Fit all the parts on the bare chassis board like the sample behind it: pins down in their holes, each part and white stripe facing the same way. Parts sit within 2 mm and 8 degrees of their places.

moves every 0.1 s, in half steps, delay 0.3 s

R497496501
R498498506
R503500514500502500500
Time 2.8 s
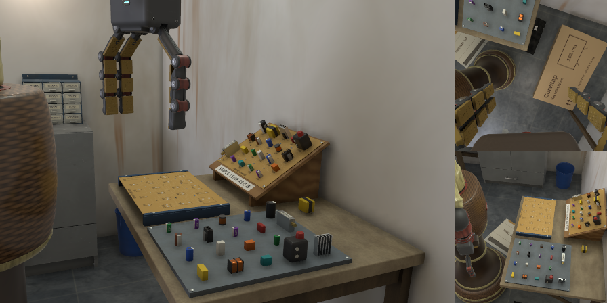C513 R476524391500600500568500427132e412384432

R511506538500506500500
R521514569500508500500
R532520593500510500500
R537522606501512498500
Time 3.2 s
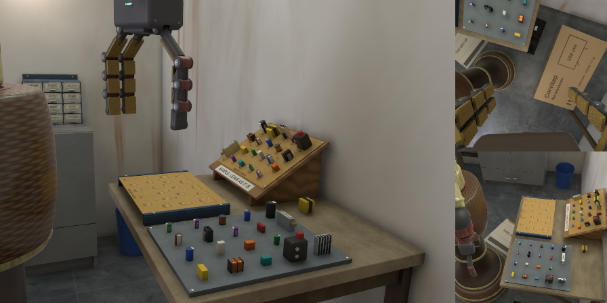C513 R477525395500600500566501425132e413384434

R539524612501514498500
R537524611501514498500
R538524609501514498500
R538524609501514498500
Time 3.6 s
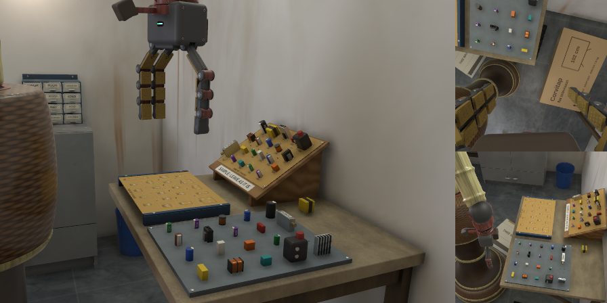C513 R486530417499600500559500419132e419386442

R539524612501514498500
R539524612504514498500
R537524606504512498500
R534520597501512498500
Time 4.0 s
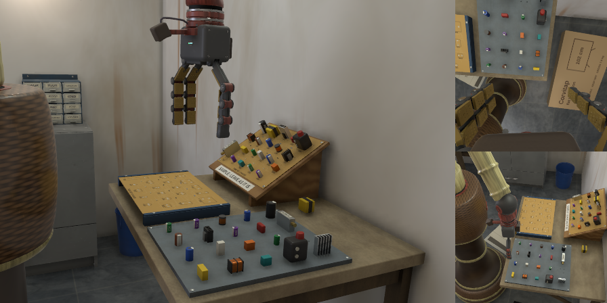C513 R494536441499600499550499413132e426389452

R525514574501508498500
R512506544504504498500
R503500517504502498500
R498498503
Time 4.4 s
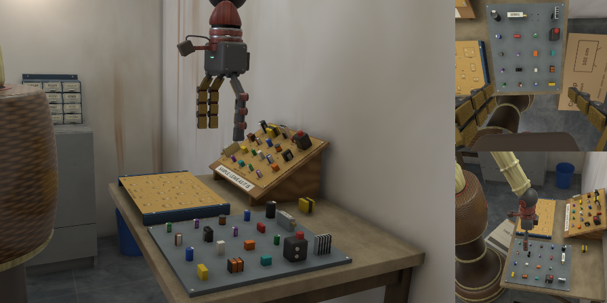C513 R502541461499600498543499410132e433394461

hold
hold
hold
hold
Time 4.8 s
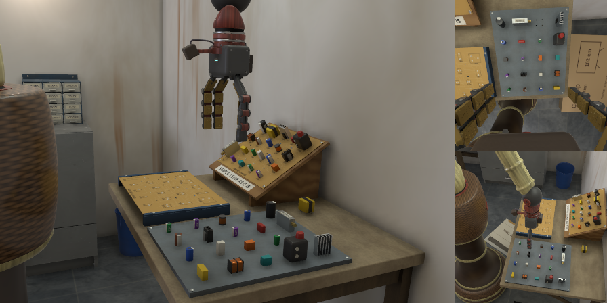C513 R503542463500600500542500409132e434394462

hold
R496492499
hold
hold
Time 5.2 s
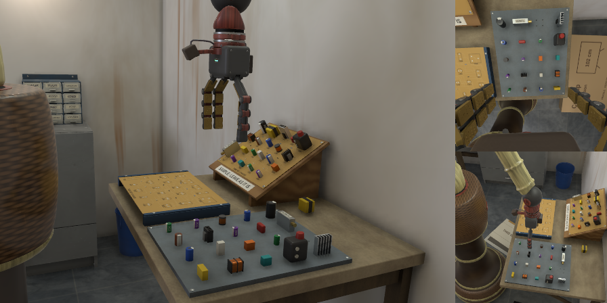C513 R503542464500600500542500409132e434394462

hold
hold
R493496507
R482496519501500498500
R466498544502500497500
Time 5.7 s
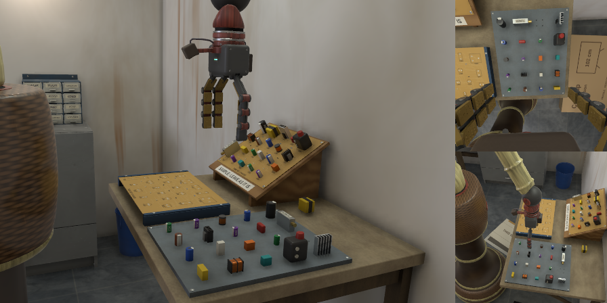C513 R503541463500600500542500409132e434394462

R449498569502500494500
R440498587503500492500
R434498596504500493500
R433498597506500492500
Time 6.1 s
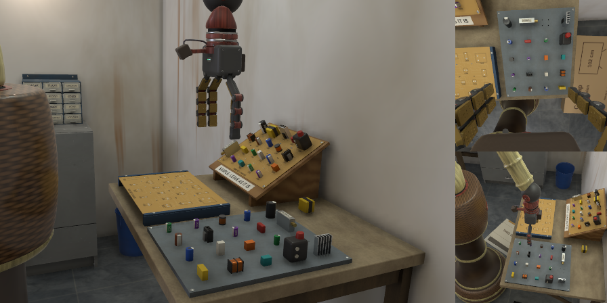C513 R497542472503600501542500409132e429392466

R433500594506498492500
R431500596506498492500
R433500597506500494500
R432500599506500494500
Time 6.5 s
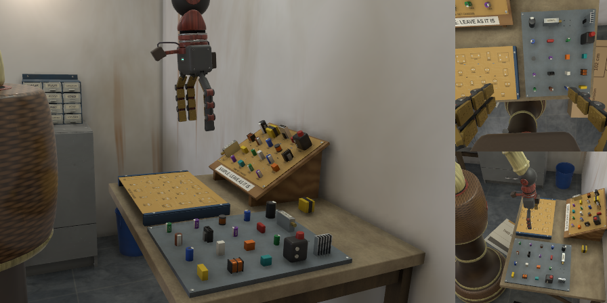C513 R483542493509600503542499409132e420388475

R433498597507498493500
R433498597507498493500
R431500596506498494500
R435500591506500494500
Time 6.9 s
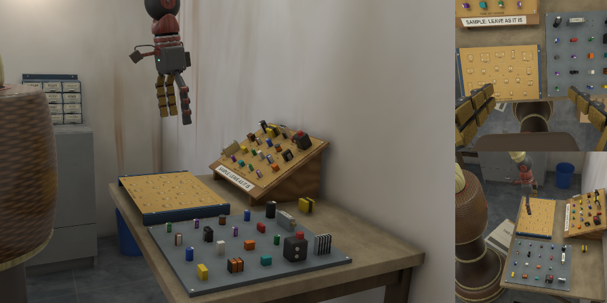C513 R469543514515599506542499409132e411386483

R445500579506500494500
R462498554
R480498527
R494498508
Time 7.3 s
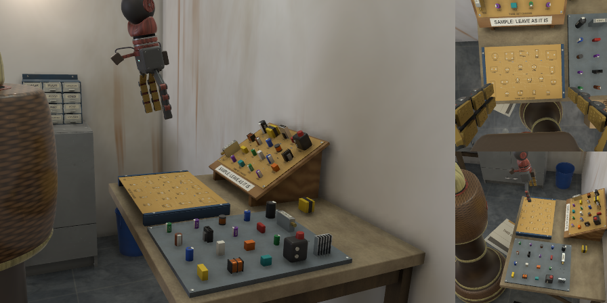C513 R456543534520598508542499409132e402387491

hold
hold
hold
R497498498501500498500
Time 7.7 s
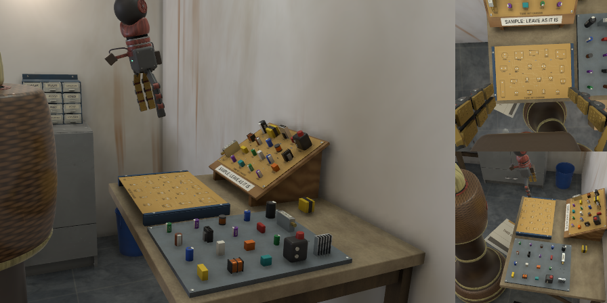C513 R454543538520598509542500409132e401388492

hold
R503492495500498500460
R512482493500494500460
R531466489499484502460
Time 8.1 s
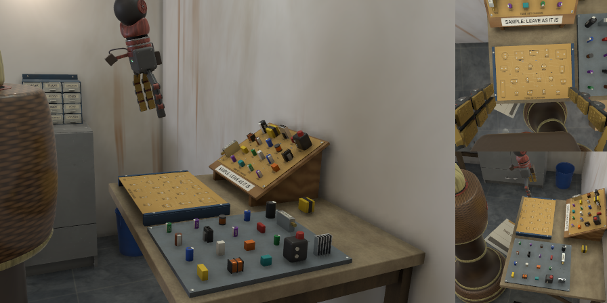C513 R453544538521597509542500409132e400388492

R557448483499472502500
R584446479498464503460
R601464478498458503460
R610482479496452502460
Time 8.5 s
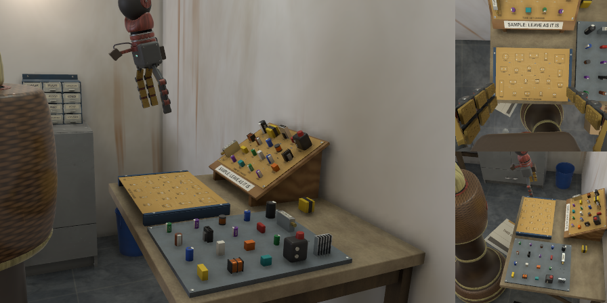C513 R460537536519598511553500415121e403384489

R614494480496450502460
R619506480497450501460
R619522480496450499460
R616540481496450499465
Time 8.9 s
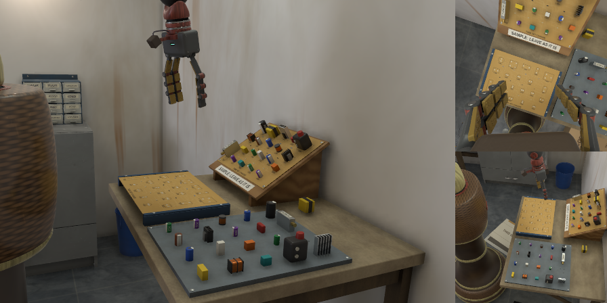C513 R483532532511598515578501438085e415386487

R618558482497452498500
R618570482497452498500
R613576481497450498500
R613576481495450497500
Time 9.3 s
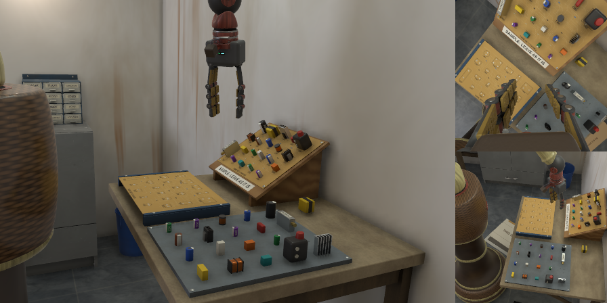C513 R509541528503599516595501470048e437400488

R610576482495450497500
R606572484496452495500
R599568484498454496500
R591566486496458495500
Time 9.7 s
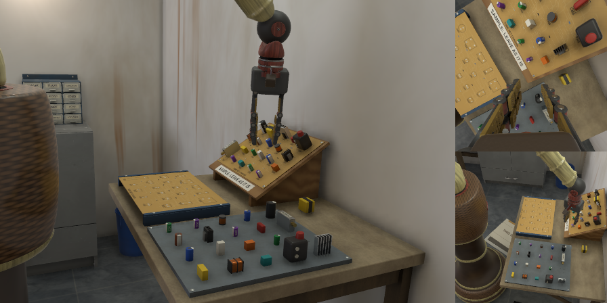C513 R535557524497599513600502507041e458424489

R576570490497464493500
R554572498499472494500
R528566502
R506554506499496497500
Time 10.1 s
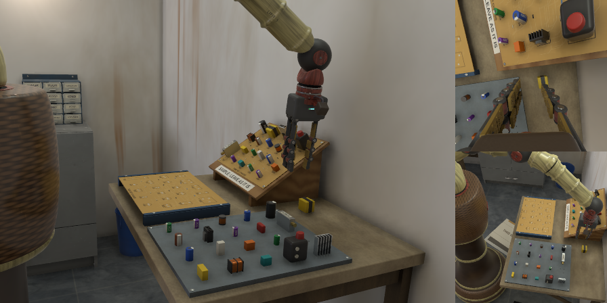C513 R555573521494599510593502538041e471451489

R494532506
R493514503
R496502502499500497500
hold
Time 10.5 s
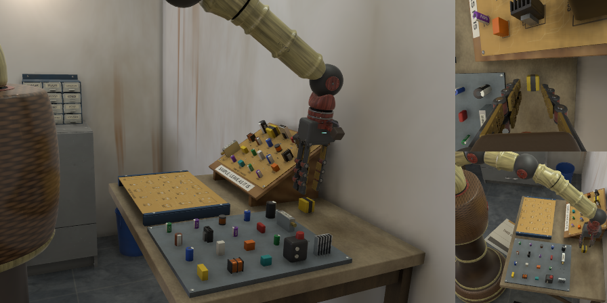C513 R559585522494599510590501544041e474465490

hold
hold
R496496499
hold
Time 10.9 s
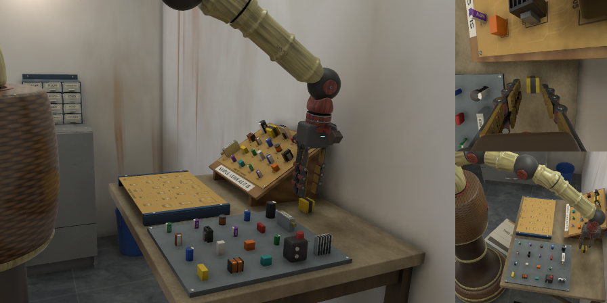C513 R560586522495599509590501544041e474465490

R494494498
hold
hold
R496496499
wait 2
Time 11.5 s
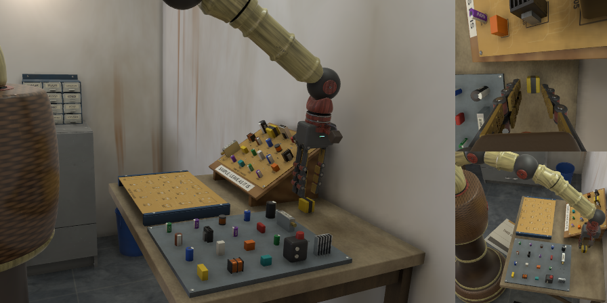C513 R559586522495599509590501544041e474465490

R497496501
R500498500
R501506503
R499518504
R497530505
R495536504501500498479
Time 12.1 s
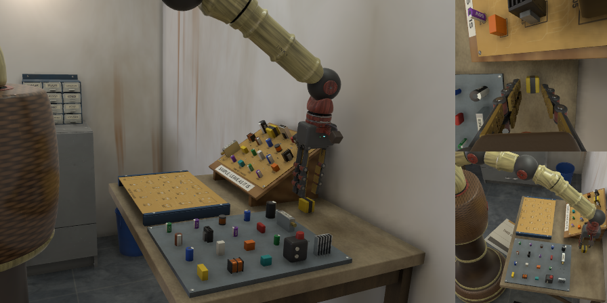C513 R560587522495599509590501544041e475467490

R494530501
R494516501
R497502501
R496500499
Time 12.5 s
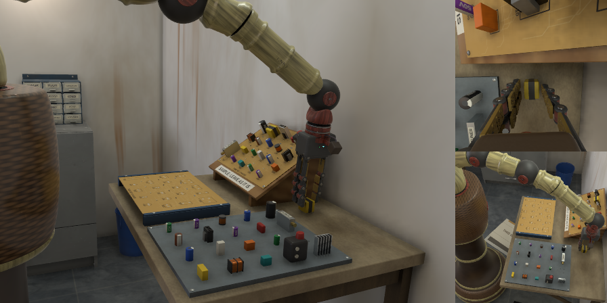C513 R560595523495599510590501544041e475474491

R496498499
hold
R496500499
hold
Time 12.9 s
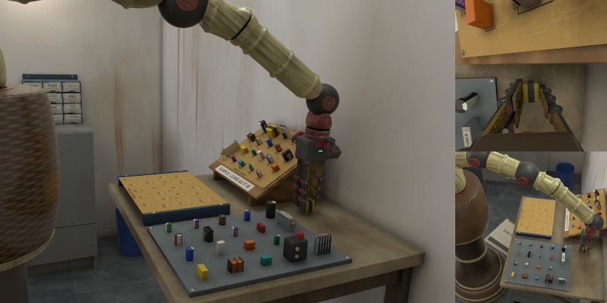C513 R560596523495599510590500544030e475475491

hold
R494494498
R489482495
R468462483
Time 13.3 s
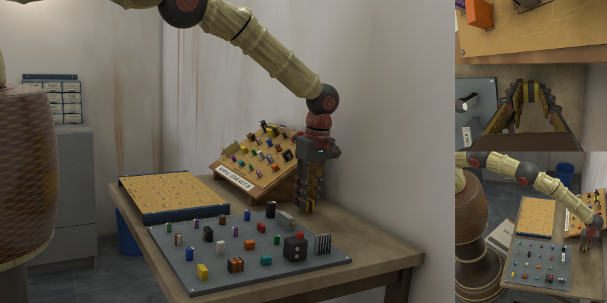C513 R560596523495599510590500544029e475475491

R443440474
R417434469500502500500
R403440469
R395446474
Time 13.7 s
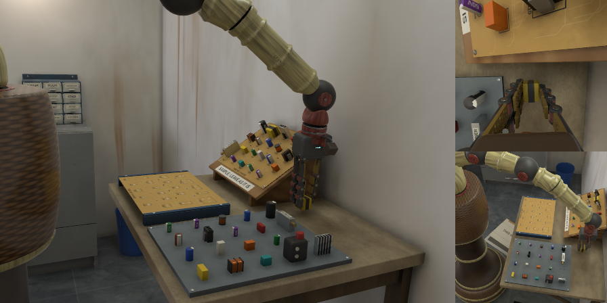C513 R554590520496599510590499544029e473460489

R390450482
R383458492
R381474505
R386488520
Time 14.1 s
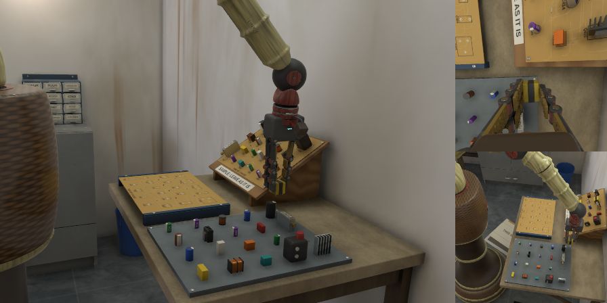C513 R532579514497599510590499543029e463436487

R392496532
R400496546
R404496558
R409500572500502500500
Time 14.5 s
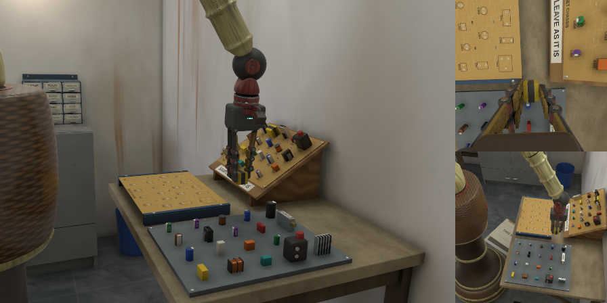C513 R508576518496599510590499543029e452423490

R415508585
R421518597
R428530608
R439536611
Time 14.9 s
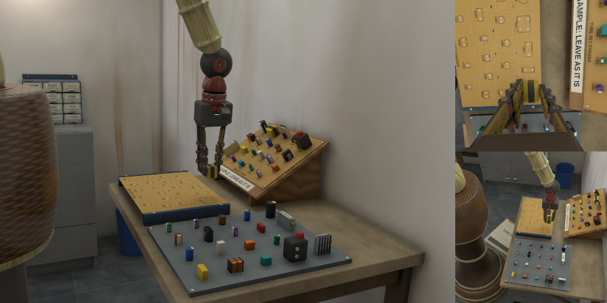C513 R489577533497600509591499542029e443419501

R453536593
R469528566
R486514532
R500502507
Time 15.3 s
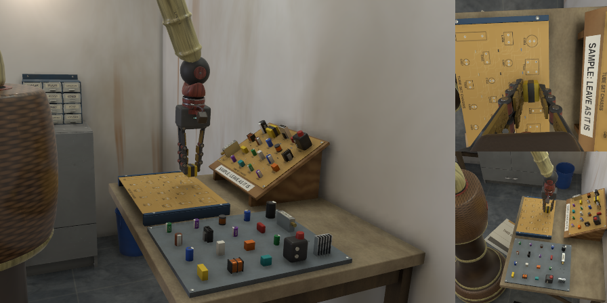C513 R475585556496600508591500542029e437425516

R502500497
R501498496502502501500
hold
R500496500
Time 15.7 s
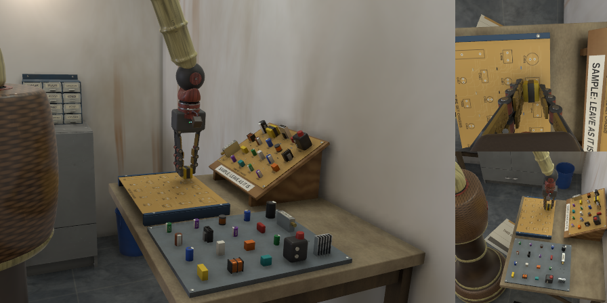C513 R474587560496599509591500542029e437428519

hold
hold
R502498497
R505498496
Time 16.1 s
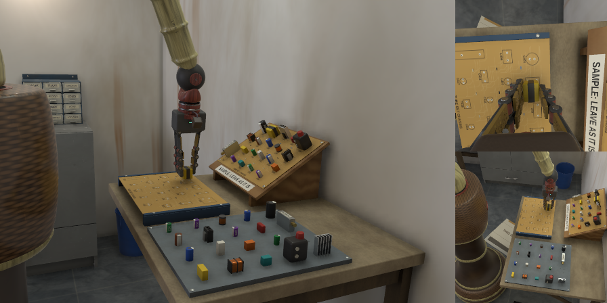C513 R474587560496599510591500541029e437428519

hold
hold
hold
R498496499
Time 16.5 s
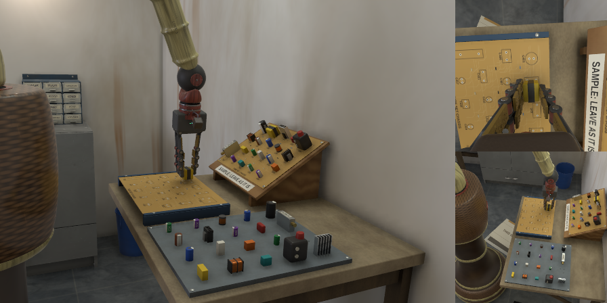C513 R474588560496599510591500541029e437428519

R497500501
R496504502500498500500
R496504502
hold
R498498496
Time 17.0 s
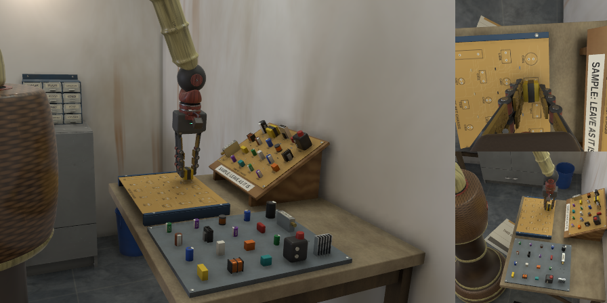C513 R474588561496599510591500542029e437429519

R499498494
R502496494
R505496496
R503496499
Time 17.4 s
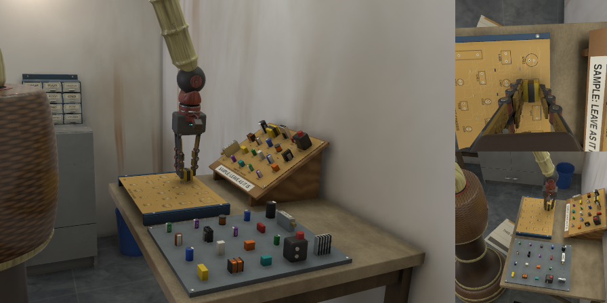C513 R474589561496599510591500542029e437430519

R499498502
R497502501
R497506498
R496506495
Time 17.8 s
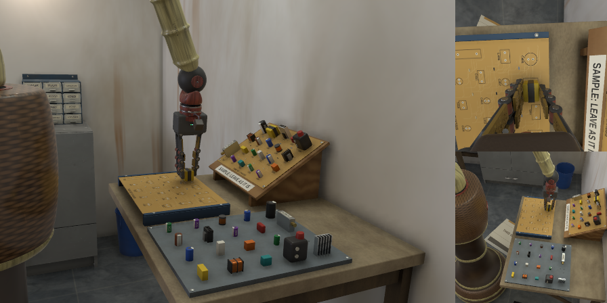C513 R474589561496599509591500542029e438430519

R499496497
hold
hold
hold
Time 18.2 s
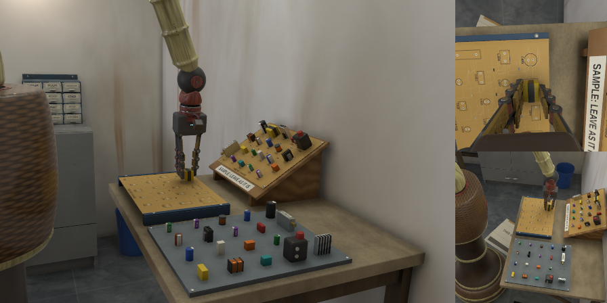C513 R474589561496599509591500542029e438430520

hold
hold
hold
R499498497
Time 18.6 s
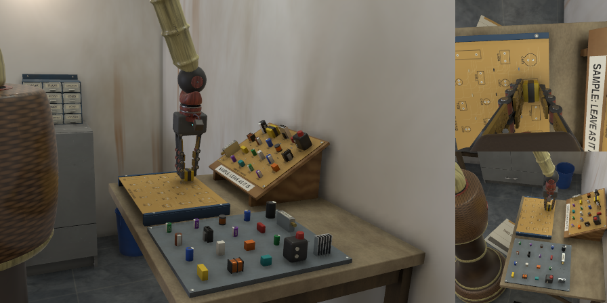C513 R474589561496599510591500542029e438430520

R499502497
R499504497
R499506497
R501498498
R499496497
hold
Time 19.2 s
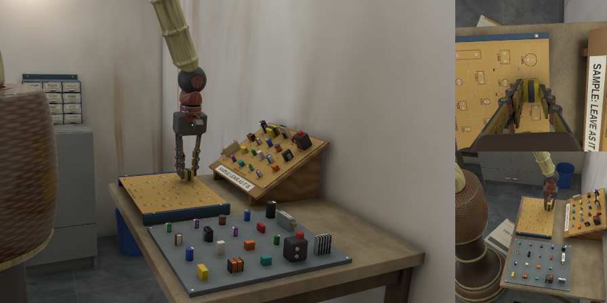C513 R474589561495599509591500542029e438430520

hold
hold
hold
hold
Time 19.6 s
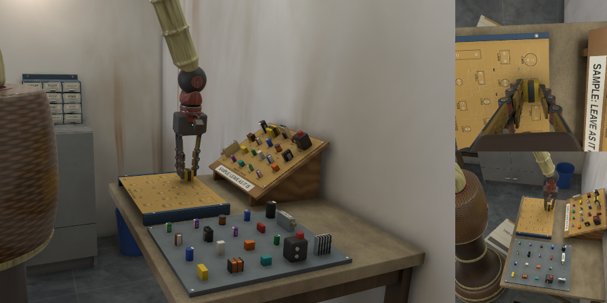C513 R474589561496599509591500542029e438430520

hold
R497496498500502500500
R496496499
R496498499
hold
R499500494
hold
R502500494
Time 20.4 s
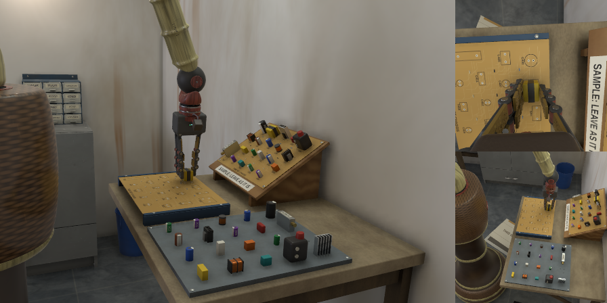C513 R474589561496599509591500541029e437430520

R502498497
R500496500
R500500500
R498504499
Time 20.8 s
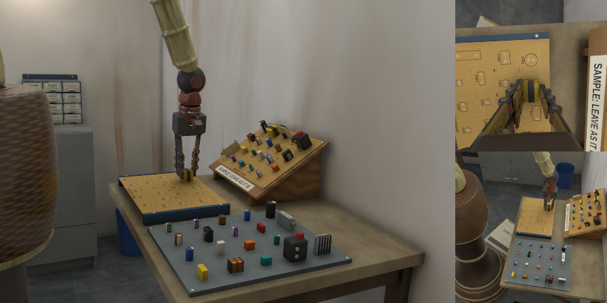C513 R474590561496599510591500541029e438430520

R498506496
hold
hold
R498496499
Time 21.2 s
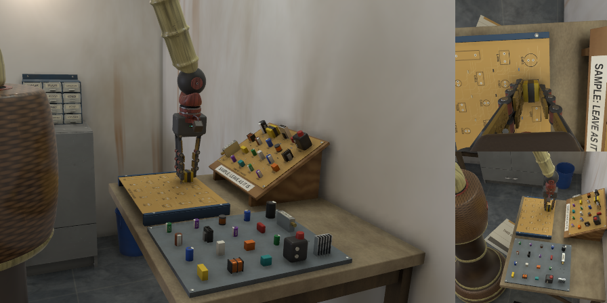C513 R474591561495599509591500541029e438431520

hold
hold
hold
R499498497502500501510
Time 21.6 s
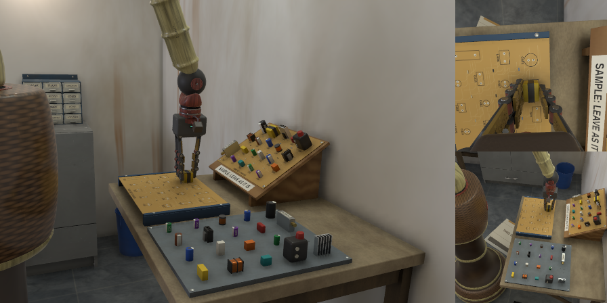C513 R474591561496599509591500541029e438431520

hold
hold
hold
hold
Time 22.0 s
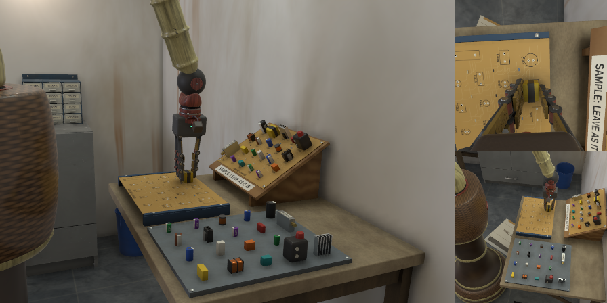C513 R474591561495599510591500541029e438431520

hold
R499494497
R499490497
R499484497
